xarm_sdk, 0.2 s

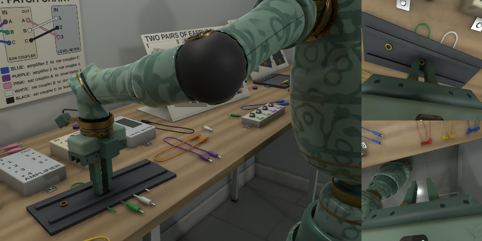R 308 -414 193, 1 1 -100, 26 -97 -1, 25. L 247 585 23, -2 0 -100, 26 -97 0, 14. Base. Camera -367 832 405, 76 -55 -35, -59 -81 0
right.set_servo_cartesian([307.8, -414.3, 193.0, -179.4, -0.6, 15.0])
right.set_gripper_position(190)
left.set_servo_cartesian([246.8, 584.8, 22.5, -179.9, 0.9, 15.0])
left.set_gripper_position(105)
base.move(0.0, 0.0, 0.0)

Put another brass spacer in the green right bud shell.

right.set_servo_cartesian([307.9, -414.4, 193.0, -179.4, -0.6, 15.0])
left.set_servo_cartesian([247.1, 584.9, 35.2, -179.9, 0.8, 14.9])
left.set_gripper_position(96)
base.move(0.0, 0.1, 0.0)
